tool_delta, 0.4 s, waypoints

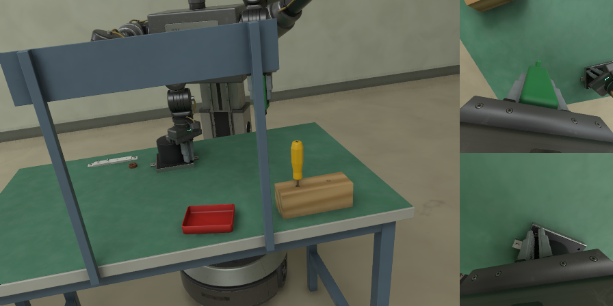R -199 544 1219, 0 100 0, -69 0 -72, 10. L 60 321 1130, 0 100 0, -95 0 32, 42. Base. Camera 575, -4 41 91, 99 10 0

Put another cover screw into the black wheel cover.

R499500491500500500508 L500500499500500500488 B500500500
